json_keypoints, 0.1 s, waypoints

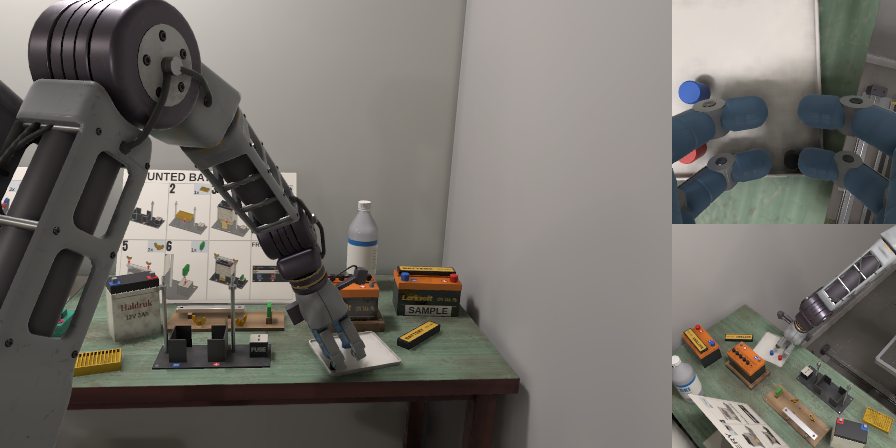R 677 486 18, 41 10 -91, 25 -97 0, 16, tips 18 -16 131, 18 16 130, -18 16 131, -18 -16 131. Camera 565 -303 454, 11 96 -25, 99 -10 4
{"arm": {"points": [628.6, 474.1, 126.6, 672.8, 503.8, 17.6, 681.9, 469.0, 17.7], "thumb": [18.4, -16.1, 130.7], "index": [18.4, 15.8, 130.5], "middle": [-18.4, 16.2, 130.6], "ring": [-18.4, -16.2, 130.6]}}

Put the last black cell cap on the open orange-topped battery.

{"arm": {"points": [623.3, 488.2, 126.0, 667.7, 518.1, 17.1, 676.9, 483.5, 17.3], "thumb": [18.4, -15.9, 131.1], "index": [18.4, 15.8, 130.0], "middle": [-18.4, 16.0, 130.5], "ring": [-18.4, -16.8, 130.5]}}
